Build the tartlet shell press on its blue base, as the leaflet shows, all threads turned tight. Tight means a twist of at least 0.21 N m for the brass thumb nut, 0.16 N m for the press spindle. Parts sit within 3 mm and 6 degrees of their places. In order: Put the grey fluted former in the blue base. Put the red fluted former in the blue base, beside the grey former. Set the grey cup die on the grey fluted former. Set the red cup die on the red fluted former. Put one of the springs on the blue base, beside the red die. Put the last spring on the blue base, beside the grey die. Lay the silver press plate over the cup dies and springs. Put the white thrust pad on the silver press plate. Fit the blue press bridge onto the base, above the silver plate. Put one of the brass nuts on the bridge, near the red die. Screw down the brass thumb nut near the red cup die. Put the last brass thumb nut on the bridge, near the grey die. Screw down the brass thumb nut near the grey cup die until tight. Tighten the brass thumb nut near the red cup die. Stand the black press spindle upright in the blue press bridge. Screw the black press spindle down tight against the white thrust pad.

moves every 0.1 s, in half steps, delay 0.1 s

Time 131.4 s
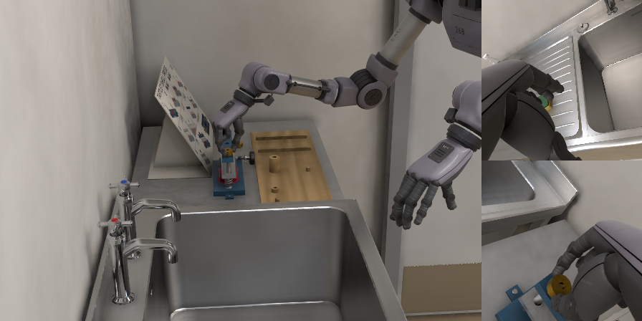C524 R485702721499600498409498460008t508530623i522562624m505545563r488543556l472540551e585670747 L578662547500600500593500538096t515512623i526395624m505394625r484394622l460398603e667656578

R490496510501534501500
R491496511504526501500t516540480
R493496513504518501500
R496498504500498500500
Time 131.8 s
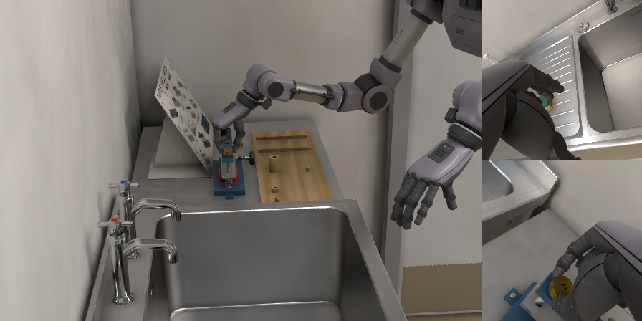C524 R485703720498600498403498477008t507529623i522559624m505545563r488543556l472540551e587671743 L578662547500600500593500538096t515512623i526395624m505394625r484394622l460398603e667656578

Rt512539481
hold
R496498507
Rt513539481i497467479
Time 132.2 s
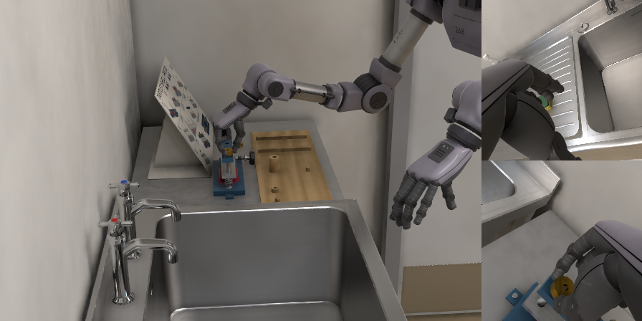C524 R485703720499600497404498473006t506529623i521557623m505545563r488543556l472540551e586671743 L578662547500600500593500538096t515512623i526395624m505394625r484394622l460398603e667656578

R494496511501502501500
R493496510501514501500
R491496508501528501500
R491496508501524501500
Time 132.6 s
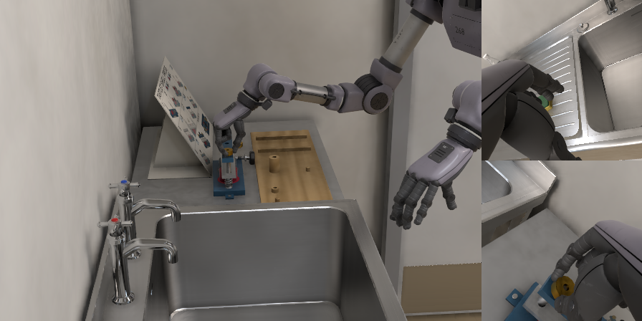C524 R485703719499600497402498480006t504530622i521556623m505545563r488543556l472540551e587671742 L578662547500600500593500538096t515512623i526395624m505394625r484394622l460398603e667656578

R493496510501512501500
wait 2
Rt516536483i498471481
R493498513t514522493i499485492m500499504r500498504l500499503
Rt508500501i501507501m500498508r500499506l500499505
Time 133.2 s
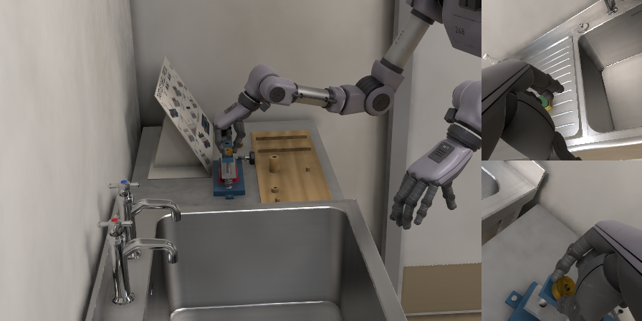C524 R485703719498600497401498488005t502530622i521555623m505545563r488543556l472540551e587672740 L578662547500600500593500538096t515512623i526395624m505394625r484394622l460398603e667656578

R494496511t512489503i502519503m500500507r500498508l501498507
R496494510t512489502i502520502m500500506l501498506
R496490507t510490501i502517501m500500505r500499504
R500482500t503496500i500505500
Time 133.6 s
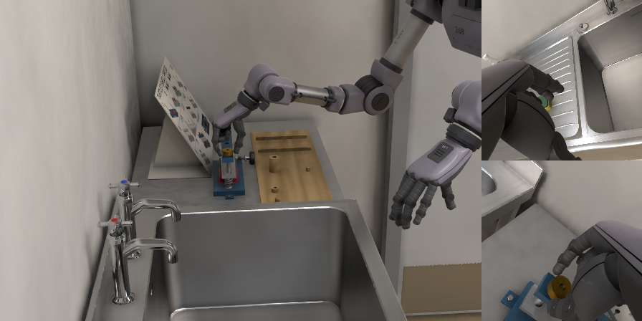C524 R484702721498600498401498488021t513521624i523571625m505544571r489541564l473538558e587672740 L578663548500600500593500537096t515512623i526395624m505394625r484394622l460398603e667656578

R501468501t500499500i500499500m500500502r500499502
R501450521t498501500
R504442544501498499500
R506464572
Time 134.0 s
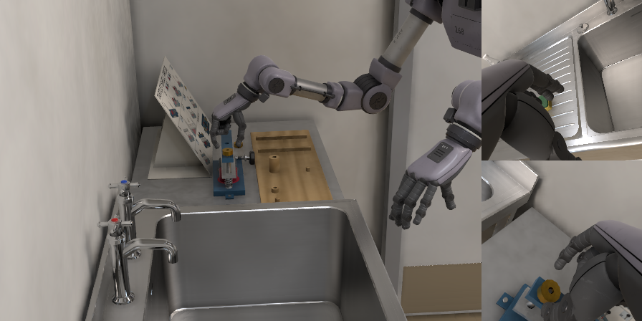C524 R485693724498600498401498488027t515517624i523575625m505543574r489540566l473537559e585670745 L578662548500600500593500537096t515512623i526395624m505394625r484394622l460398603e667656578

R510494596501496501500
R514512606
R512514605500496500500
R510514605501496499500
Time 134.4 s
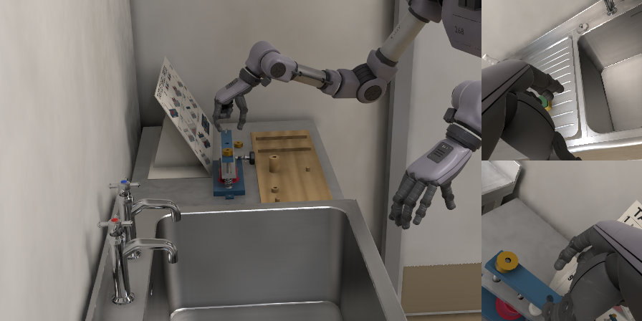C524 R486692742497600499401497486026t515518624i523575625m505543574r489540566l473537559e587669763 L578663548500600500593500537096t515512623i526395624m505394625r484394622l460398603e667656578

R510512605501496499500
R511514606500496500500
R511514606
R512514608500498500500
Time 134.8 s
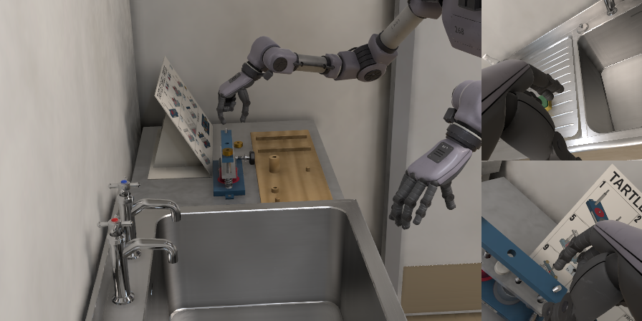C524 R489695768498600500402498482026t515518624i523575625m505543574r489540566l473537559e593656794 L578663548500600500593500537096t515512623i526395624m505394625r484394622l460398603e667656578

R510514605501496501500
R510514605501496501500
R511518606500496500500
R511532598
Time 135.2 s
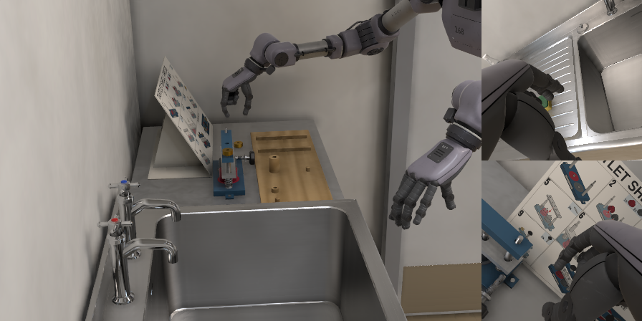C524 R491698792498600500402498480026t515518624i523575625m505543574r489540566l473537559e597642809 L578663548500600500593500537096t515512623i526395624m505394625r484394622l460398603e667656578

R509548584501498501500
R506568558
R504578535501498499500
R501566513
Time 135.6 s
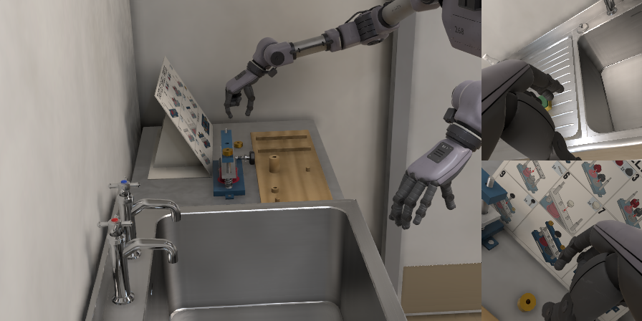C524 R493710808497600500402497478026t515518624i523575625m505543574r489540566l473537559e595645806 L578663548500600500593500538096t515512623i526395624m505394625r484394622l460398603e667656578

R501544501
R500524500
hold
R500500500
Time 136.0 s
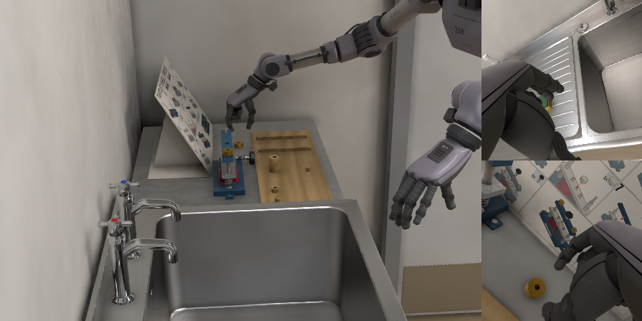C524 R493719809498600501403498478026t515518624i523575625m505543574r489540566l473537559e594649802 L578663548500600500593500538096t515512623i526395624m505394625r484394622l460398603e667656578

hold
R500502500
R497512497
R494526491497500500500
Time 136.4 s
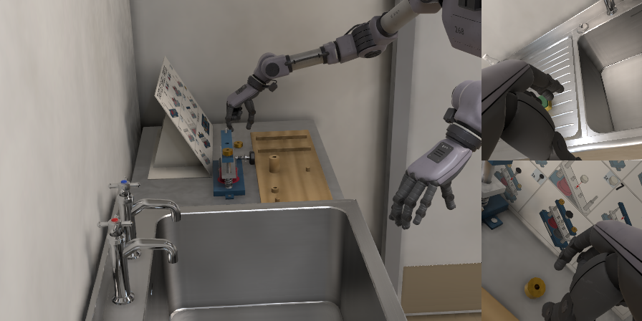C524 R493719809498600501403498478026t515518624i523575625m505543574r489540566l473537559e594649801 L578663548500600500593500538096t515512623i526395624m505394625r484394622l460398603e667656578

R493538490
R492548491
R494542494
R499530496
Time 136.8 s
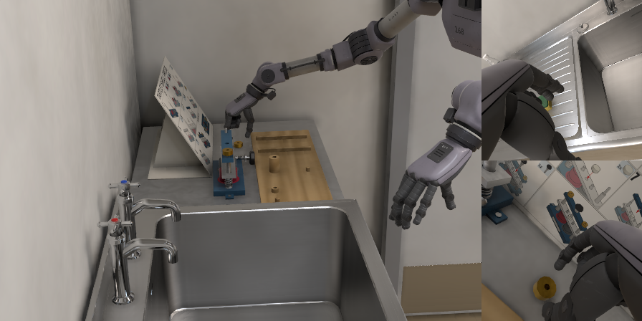C524 R491728807498600499403498478026t515518624i523575625m505543574r489540566l473537559e589653793 L578663548500600500593500538096t515512623i526395624m505394625r484394622l460398603e667656578

R501516501
hold
hold
hold
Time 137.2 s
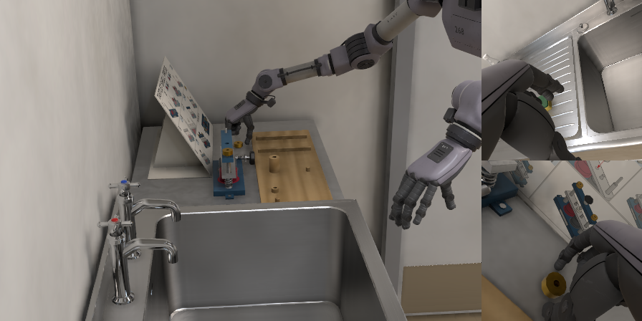C524 R491731807498600499403498478026t515518624i523575625m505543574r489540566l473537559e588654792 L578663548500600500593500538096t515512623i526395624m505394625r484394622l460398603e667656578

Rt500501500i500499500
R500502500t500505500i500496500
hold
Rt500505500i500496500
Rt500504500i500496500
Rt500504500i500496500
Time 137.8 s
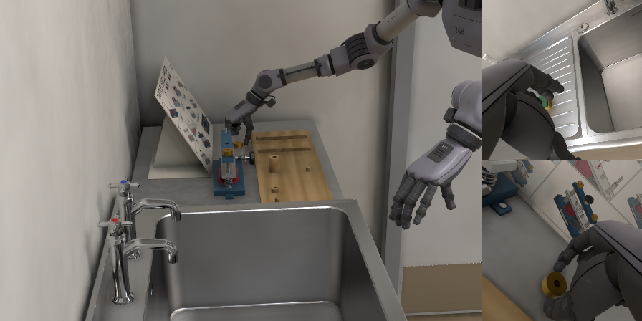C524 R491731807498600499403498478019t515523624i523571625m505543574r489540566l473537559e588654792 L578663548500600500593500538096t515512623i526395624m505394625r484394622l460398603e667656578

Rt500504500i500496500
Rt500504500i500496500
Rt500505500i500496500
Rt500502500i500499500
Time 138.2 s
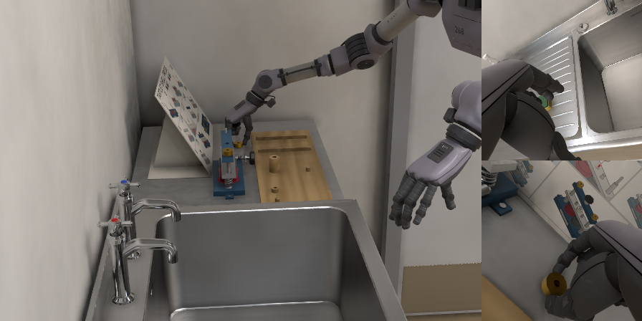C524 R491731807498600499403498478013t515527625i522567626m505543574r489540566l473537559e588654792 L578663548500600500593500538096t515512623i526395624m505394625r484394622l460398603e667656578

Rt501506498i500495498m500500498r500501498l500500499
Rt501510497i499491497m500500497r500500497l500500497
Rt501511497i499489497m500500497r500500497
Rm500500497r500500497l500500497
Rm500500497r500500497l500500498
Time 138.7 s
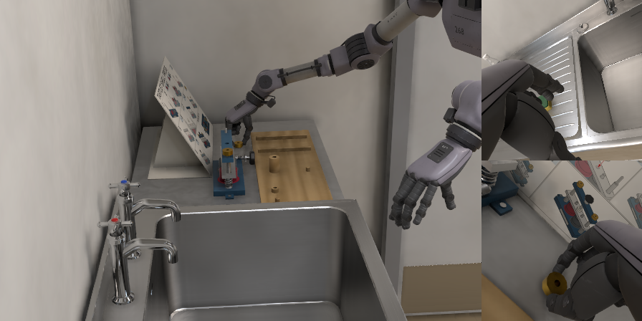C524 R491731807498600499403498478011t514528624i522566625m505543571r489540563l473537557e588654792 L578663548500600500593500538096t515512623i526395624m505394625r484394622l460398603e667656578

Rm500500497r500500497l500500498
Rm500500497r500500497l500500498
hold
Rt502511497m500500497r500501497l500501498
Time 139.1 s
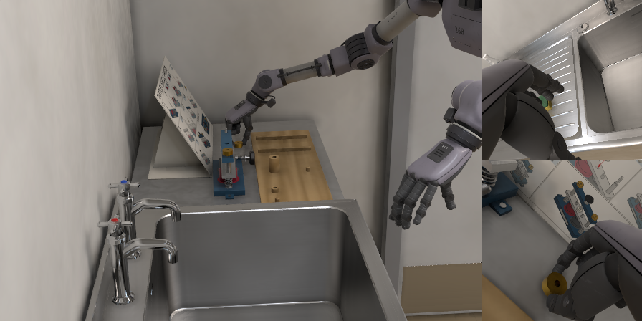C524 R491731807498600499403498478011t514528624i522566625m505543567r489540559l473537554e588654792 L578663548500600500593500538096t515512623i526395624m505394625r484394622l460398603e667656578

hold
R499498499m500500497
Rm500501498r500501499l500501499
hold
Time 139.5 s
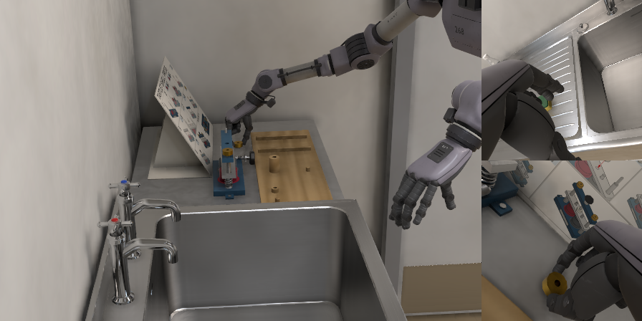C524 R491731807498600500403498478011t514529624i522566625m505544564r488541557l473539552e588654792 L578663548500600500593500538096t515512623i526395624m505394625r484394622l460398603e667656578

hold
R499482501t503510498i499489497m500501499r500501499l500501499
R499462499
R496440484
R494426465500498500500
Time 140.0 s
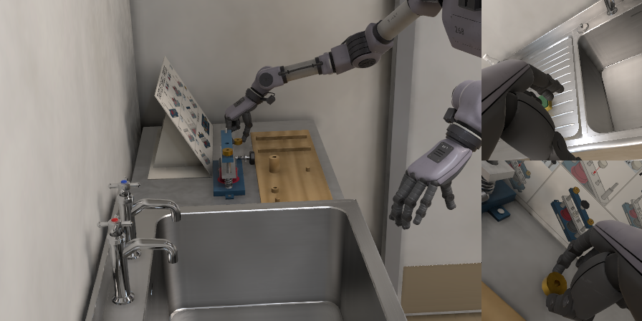C524 R491725806498600500403498478012t515528624i522566625m505545563r488543556l472540551e591652797 L578663548500600500593500537096t515512623i526395624m505394625r484394622l460398603e667656578

R488428442500496500500
R484428423500494500500
R482432415500494500500
R480432416500494500500
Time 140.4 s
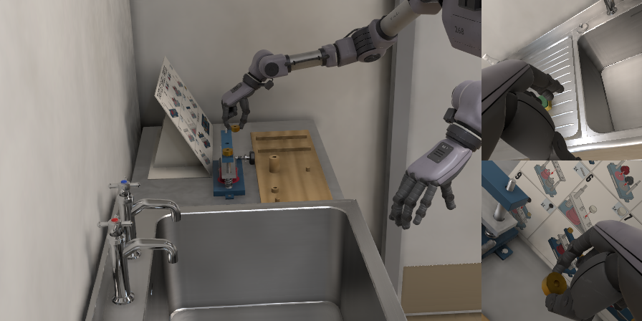C524 R489711795498600500403498475012t515528624i522565625m505545563r488543556l472540551e593651799 L578663548500600500593500538096t515512623i526395624m505394625r484394622l460398603e667656578

R483434419499494501500
R483436419499494501500
R483448422500494500500
R484466429
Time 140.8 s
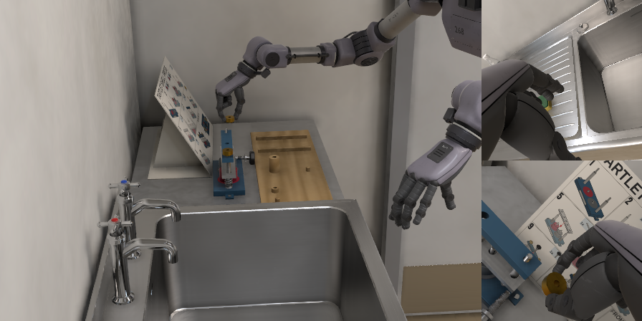C524 R485697776497600500404497471012t515528624i522565625m505545563r488543556l472540551e590653795 L578663548500600500593500538096t515512623i526395624m505394625r484394622l460398603e667656578

R491498456500498500500
R497524483
R501524499
R500508500
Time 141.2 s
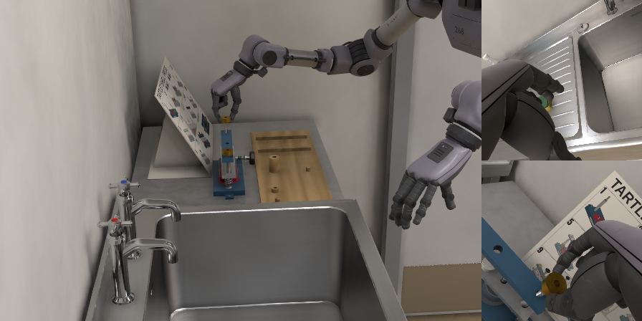C524 R483696766497600500405497469012t515528624i522565625m505545563r488543556l472540551e587658786 L578663548500600500593500537096t515512623i526395624m505394625r484394622l460398603e667656578

hold
hold
R501508501
R500514503
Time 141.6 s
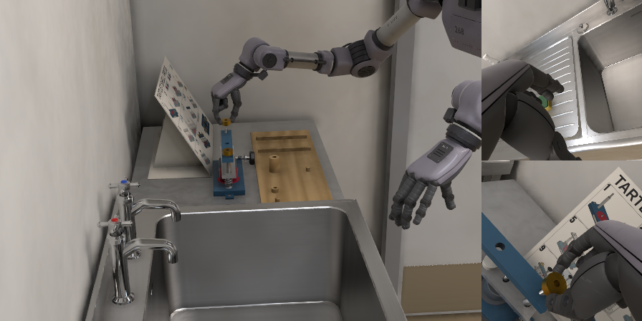C524 R483696766497600500405497469012t515528624i522565625m505545563r488543556l472540551e587658786 L578663548500600500593500538096t515512623i526395624m505394625r484394622l460398603e667656578

R500516500
R499512499
R500512500
R500512500t501511497i499490497
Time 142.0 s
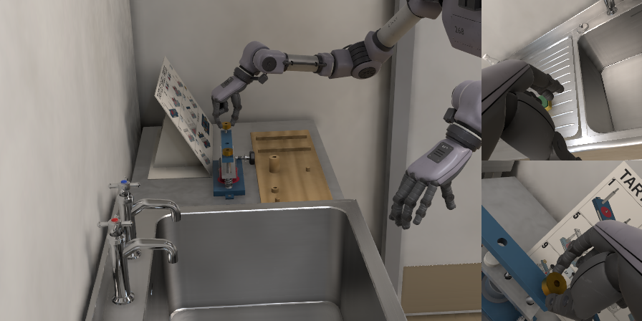C524 R483699766497600500405497469012t515528624i522565625m505545563r488543556l472540551e587659784 L578663548500600500593500538096t515512623i526395624m505394625r484394622l460398603e667656578

hold
R500502500
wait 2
Rt501505499i500495499
Rt500500501i500499500
Rt500499500i500501500
hold
Rt500499499i500501499
